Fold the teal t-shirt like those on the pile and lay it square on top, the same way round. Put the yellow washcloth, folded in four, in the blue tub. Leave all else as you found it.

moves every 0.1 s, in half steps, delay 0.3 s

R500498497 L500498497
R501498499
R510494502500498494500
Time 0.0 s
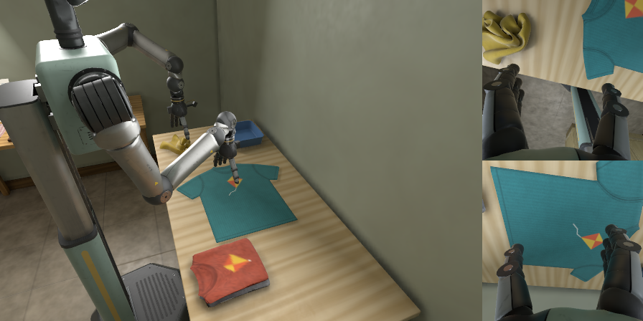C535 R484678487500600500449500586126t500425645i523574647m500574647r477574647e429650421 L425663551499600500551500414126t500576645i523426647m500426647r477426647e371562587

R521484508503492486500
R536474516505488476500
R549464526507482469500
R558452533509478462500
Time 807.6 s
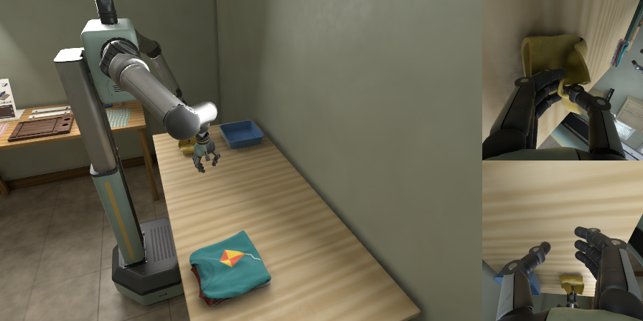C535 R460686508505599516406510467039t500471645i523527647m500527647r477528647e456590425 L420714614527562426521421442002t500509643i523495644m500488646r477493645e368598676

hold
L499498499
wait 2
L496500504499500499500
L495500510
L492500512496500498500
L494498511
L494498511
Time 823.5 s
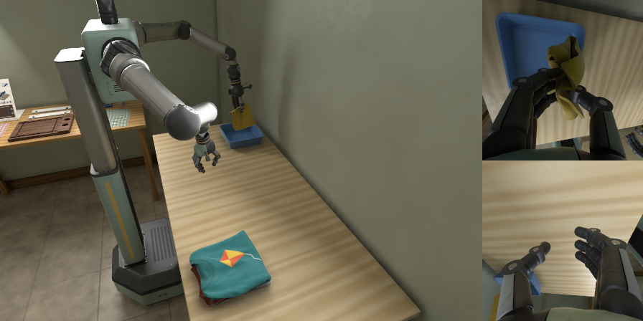C535 R460686508505599517406510467039t500471645i523527647m500527647r477528647e456590425 L498671628518597484534479408009t500512644i523491646m500485647r477491645e420568657

L499516496499502501500
L500534492
L500542492497502503500
L502538493497500503500
L500536494497500503500
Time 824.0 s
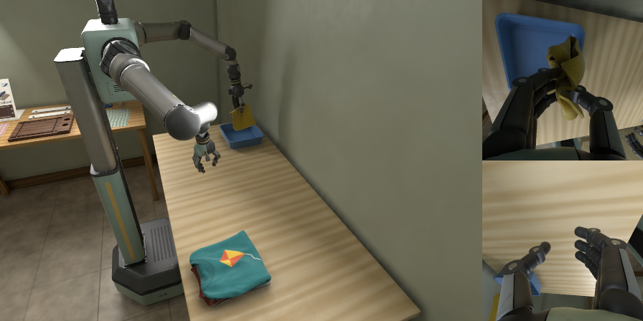C535 R460686507505599517406510467039t500471645i523527647m500527647r477528647e456590425 L498673627517597483533478408009t500512644i523491646m500485647r477491645e421570656

L499536493
L499532496499502501500
L499532499496502501500
L499530501496500501500
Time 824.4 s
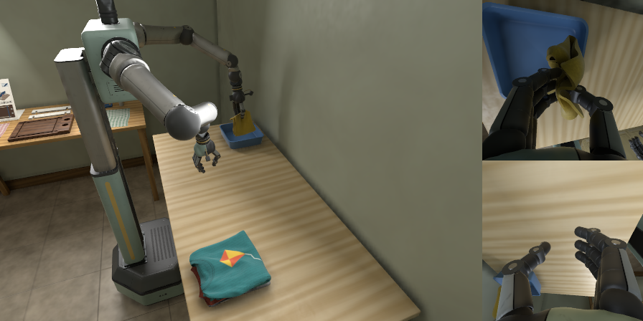C535 R460686507505599517406510467039t500471645i523527647m500527647r477528647e456590425 L499682625514597481533477409009t500512644i523491646m500485647r477491645e424576652

L496530501497500500500
L497526503497500500500
L496526504497500500500
L496524504497500500500
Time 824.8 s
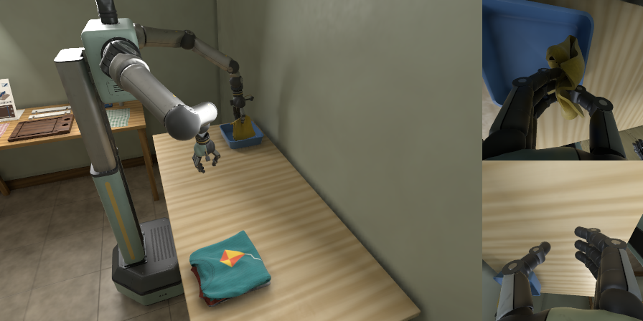C535 R460686507505599517406510467039t500471645i523527647m500527647r477528647e456590425 L499689625513597479533475409009t500512644i523491646m500485647r477491645e425581649

L496524504496500498500
L495524507493500498500
L495524513492500497500
L492524518492500497500
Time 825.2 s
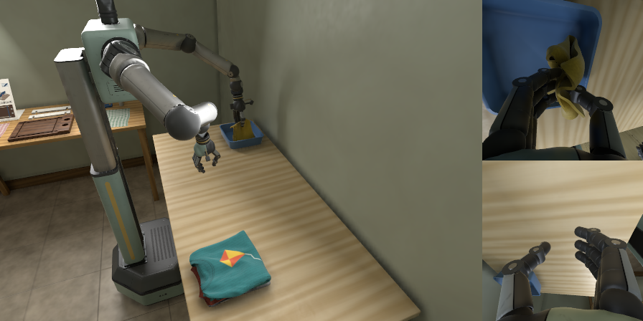C535 R460686507505599517406510467039t500471645i523527647m500527647r477528647e456590425 L499695626513596476533473409009t500512644i523491645m500485647r477491645e425585647

L491522522492500497500
L489520521492500497500
L489518521492500497500
L489518518493500495500
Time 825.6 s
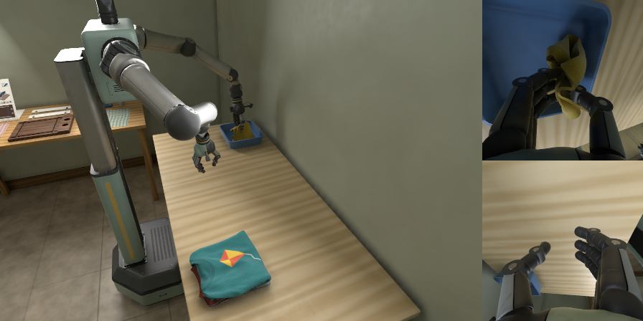C535 R460686507505599517406510467039t500471645i523527647m500527647r477528647e456590425 L498701629514595471532468411009t500512644i523491645m500485647r477491645e424590647

L491518514494500497500
L492518512496500498500
L492518512496500498500
L493516510496500498500
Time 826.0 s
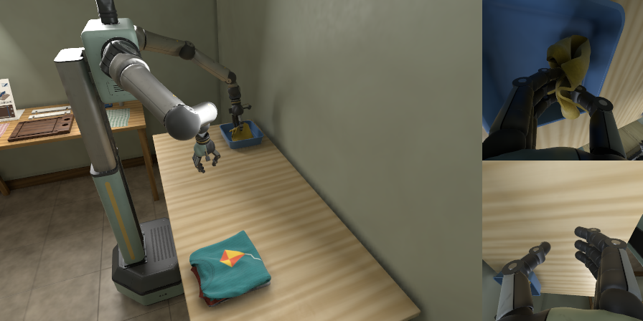C535 R460686507505599517406510467039t500471645i523527647m500527647r477528647e456590425 L497705632516592465532462413009t500512644i523491645m500486647r477491645e422594647

L493516510494500497500
L493516510
L494512508497500497500
L496506501
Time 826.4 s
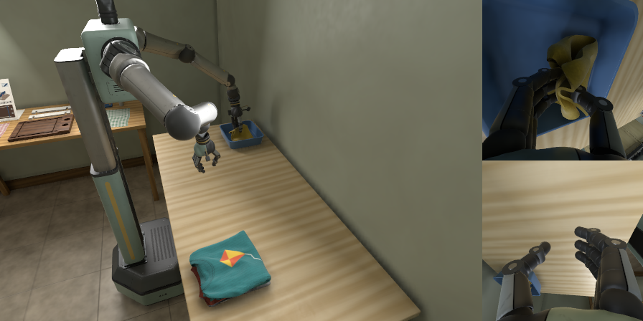C535 R460686507505599517406510467039t500471645i523527647m500527647r477528647e456590425 L496709635517591462531459414009t500512644i523491645m500486647r477491645e422598645

L494502500
hold
hold
hold
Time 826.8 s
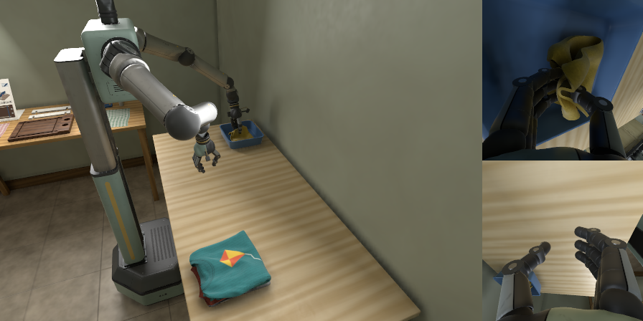C535 R460686507505599517406510467039t500471645i523527647m500527647r477528647e456590425 L496712636518590461530457415009t500512644i523491645m500486647r477491645e422600644

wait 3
L496496501503500503500
L496496504507500505500
L496494504510500505500t500491496i500502499m500508497r500502499
L493496504511500503500t500498499i500497501m500503499r500497501
L494496505510500502500t500504501i500493502m500499500r500493502
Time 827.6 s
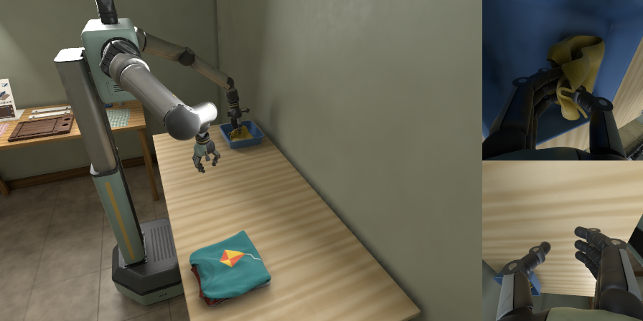C535 R460686508505599517406510467039t500471645i523527647m500527647r477528647e456590425 L496712637517591463531459414009t500512644i523491645m500486647r477491645e423599643

L494496505508500503500i500495501m500500499r500495501
L495494507510498505500t500507501i500492501m500497500r500492501
L496494504510498505500t500504500i500498500m500500499r500497500
L494496505511500503500t500507500i500496500m500497500r500496500
